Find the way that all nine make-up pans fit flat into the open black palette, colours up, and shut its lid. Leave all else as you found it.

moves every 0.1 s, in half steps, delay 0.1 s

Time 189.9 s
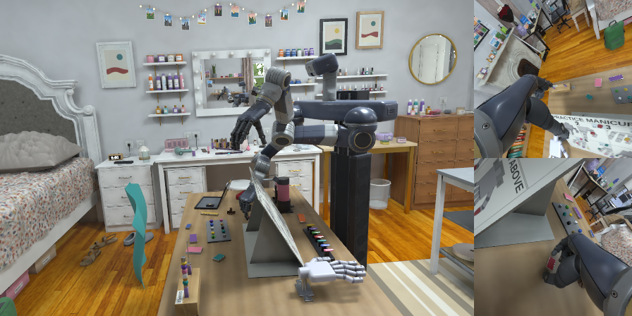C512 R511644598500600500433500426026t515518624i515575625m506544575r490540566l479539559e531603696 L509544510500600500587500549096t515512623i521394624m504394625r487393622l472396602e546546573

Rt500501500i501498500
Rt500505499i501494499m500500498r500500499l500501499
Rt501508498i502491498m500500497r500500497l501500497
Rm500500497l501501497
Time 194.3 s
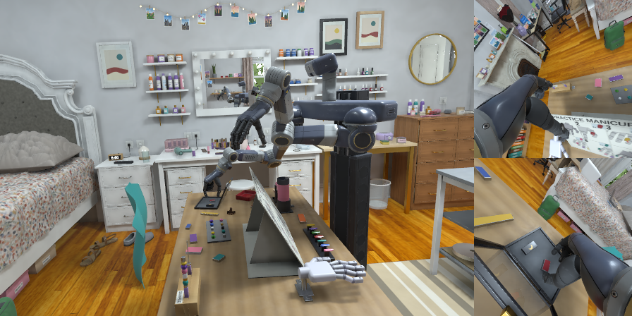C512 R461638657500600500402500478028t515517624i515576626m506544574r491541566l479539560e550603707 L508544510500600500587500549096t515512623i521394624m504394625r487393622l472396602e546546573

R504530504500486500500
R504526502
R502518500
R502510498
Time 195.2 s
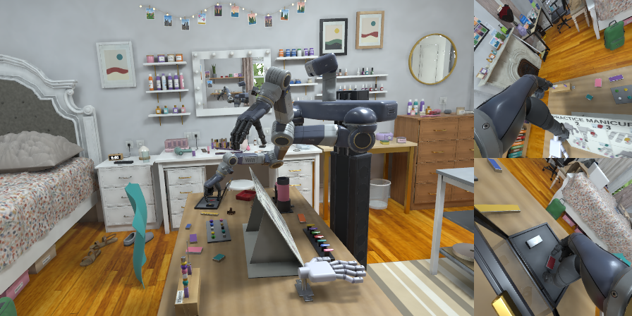C512 R461643657500600500404500472025t515519625i515575626m506544574r491541566l479539560e552604706 L508544510500600500587500549096t515512623i521394624m504394625r487393622l472396602e546546573

Rt500504499i500494499l500500499
Rt500507498i501490497m500500497r500500497l500500498
Rt501507498i502489497l501500497
Rt501509498m500500497r499500497
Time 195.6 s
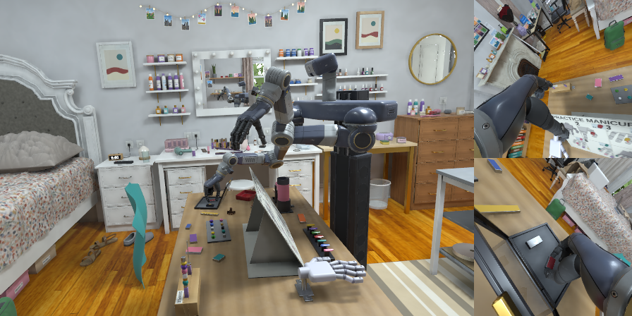C512 R461643657500600500404500472013t515527624i515567625m507544572r491541564l479539558e552604706 L508544510500600500587500549096t515512623i521394624m504394625r487393622l472396602e546546573

Rm500500497r499500497l501501497
Rm500500497r500500497
Rm500500497r500500497l500500498
Rm500500497r500501497l500500498
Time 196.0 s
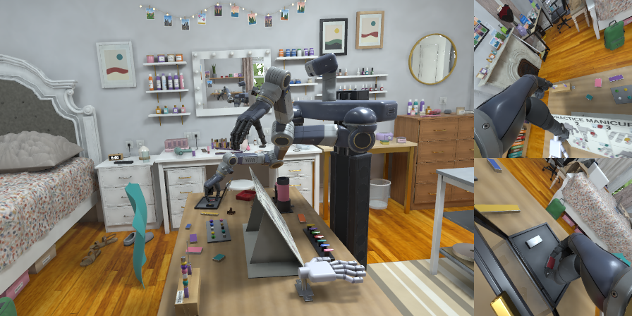C512 R461643657500600500404500472013t515527624i515567625m507544569r490541561l479540555e552604706 L508544510500600500587500549096t515512623i521394624m504394625r487393622l472396602e546546573

R502494498
R502480498500502500500m500500497r500501497l500501498
R501462494500514502500
R500452482500530502500e466492496
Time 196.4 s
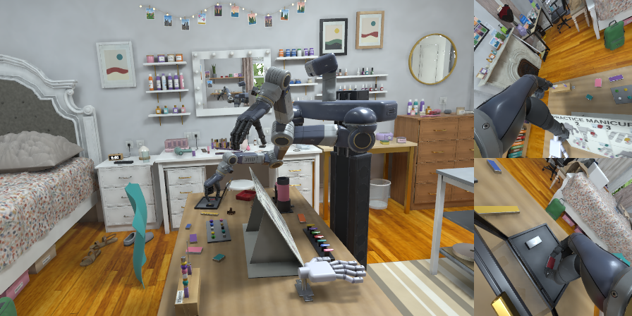C512 R461641657500600500404500473013t515527624i515567625m507544566r490541558l479540553e552604706 L508544510500600500587500549096t515512623i521394624m504394625r487393622l472396602e546546573

R496466465500540500500m500501498r500501499l500501499e450498480
R492496449502546500500
R494522451502542500500
R497532473500532500500
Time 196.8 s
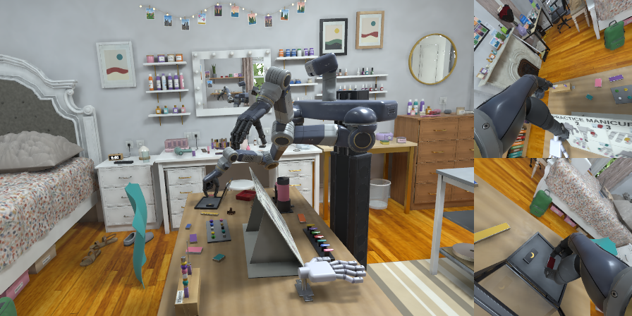C512 R460636648500600500400500504013t515527624i515567625m507545563r490542556l478541551e541607699 L509544510500600500587500549096t515512623i521394624m504394625r487393622l472396602e546546573

R499526492500520500500
hold
hold
hold
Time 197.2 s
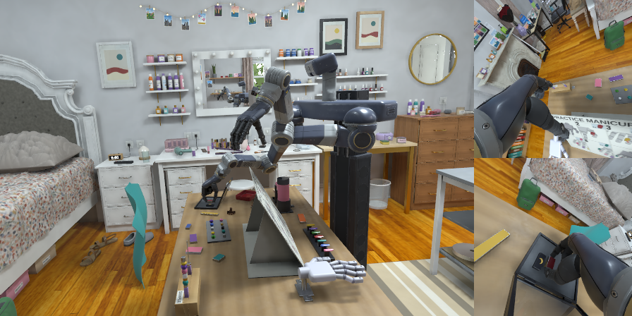C512 R459640647500600500401500517013t515527624i515567625m507545563r490542556l478541551e541608696 L508544510500600500587500549096t515512623i521394624m504394625r487393622l472396602e546546573

hold
hold
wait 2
R502504498502502500500
R500506498502504500500
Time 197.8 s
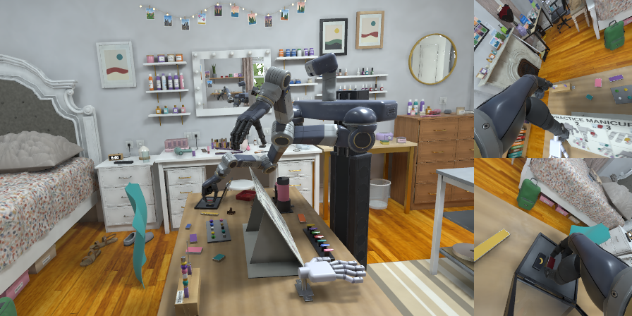C512 R459640647500600500401500517013t515527624i515567625m507545563r490542556l478541551e541608696 L508544510500600500587500549096t515512623i521394624m504394625r487393622l472396602e546546573

R500510498502504500500
R500512500
R502510498
R502504496
